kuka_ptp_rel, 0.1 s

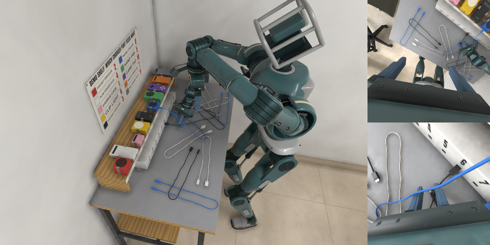R joints 88 48 -128 108 -130 28 -140, 461 -171 36, 37 34 -87, 69 -72 1, 29. L joints 137 28 -105 92 -49 97 -119, 404 103 463, 0 0 -100, 0 -100 0, 110. Torso joints 423. Base. Camera 502 833 1060, -5 -70 -71, -100 8 -1

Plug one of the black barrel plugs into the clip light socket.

R: PTP_REL {A1 -0.68, A2 -0.35, A3 0.06, A4 -0.74, A5 -0.16, A6 -0.48, A7 -0.25}
